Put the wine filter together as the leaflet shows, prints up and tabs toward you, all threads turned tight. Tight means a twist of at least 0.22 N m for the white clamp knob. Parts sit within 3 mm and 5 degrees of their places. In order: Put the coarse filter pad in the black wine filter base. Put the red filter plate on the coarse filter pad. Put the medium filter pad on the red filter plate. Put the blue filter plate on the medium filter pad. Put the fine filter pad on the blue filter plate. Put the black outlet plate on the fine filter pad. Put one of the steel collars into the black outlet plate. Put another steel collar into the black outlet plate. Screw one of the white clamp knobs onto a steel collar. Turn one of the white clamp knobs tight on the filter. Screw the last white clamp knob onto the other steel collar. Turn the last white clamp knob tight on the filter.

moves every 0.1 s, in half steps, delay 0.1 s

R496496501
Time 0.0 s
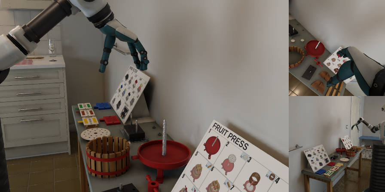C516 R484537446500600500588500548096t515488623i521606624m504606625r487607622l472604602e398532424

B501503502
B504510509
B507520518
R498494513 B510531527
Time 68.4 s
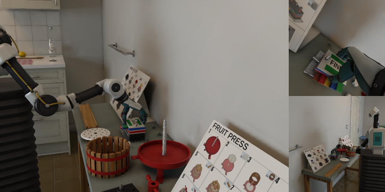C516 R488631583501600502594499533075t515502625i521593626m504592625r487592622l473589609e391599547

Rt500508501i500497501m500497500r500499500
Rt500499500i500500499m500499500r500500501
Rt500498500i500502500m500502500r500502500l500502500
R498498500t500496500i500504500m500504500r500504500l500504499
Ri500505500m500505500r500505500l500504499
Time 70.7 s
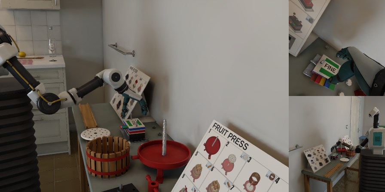C516 R488619583501600502594499533088t515496625i521598626m504598625r487598622l473597606e394597547

Rt500494499i502505499m502507500r502446459l506444481
Rt500496499r503463449l505451456
Rr502486462l502477453
hold
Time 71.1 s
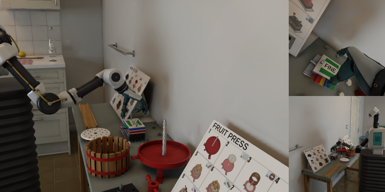C516 R488619583501600502594499533096t515488623i523605624m506605626r490540576l478537578e394597547

Rr500500495l501501493
R498496498t500505501i501495501m500495500r500500498l501501497
R503492485500504500500t500511501i501488501m500489500
R507486466500508500500t500514501i500487501m500489500
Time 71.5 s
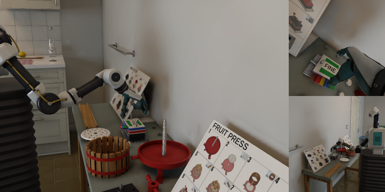C516 R488619583501600502594499533096t515489623i523604625m506605625r490540567l479538562e394597547

R513482444500512500500t500513500i500489500m500489500
R516478429500514500500t500512500i500489500m500488500
R521474414500520498500t500513500i500490500m500488500
R524472405500524498500t500513500i500489500m500488500
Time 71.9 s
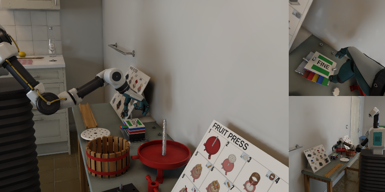C516 R491617573500600502597499526069t515505624i524588626m506590626r490540566l479539560e396595539

R520476396500528500500t500502500i500501500m501500500
R515480393500532500500t500510499i500496499m500495499r500500499l500500499
R506490391500534500500t500502500i500495500m500495500r500501500l500499500
R500498390498534500500t500503500i500495500m500495500r500501500l500499500
